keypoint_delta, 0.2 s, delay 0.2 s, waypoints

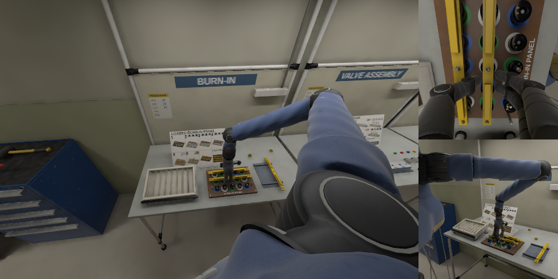R 120 832 579, 2 100 0, 7 -1 -100, 27, tips 0 -25 177, 15 24 178, -15 25 178. Base. Camera 887, 0 64 77, 100 0 0

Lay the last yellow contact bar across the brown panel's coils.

R521456505506501504491501496t500500500i500501500m500500500 B500500500
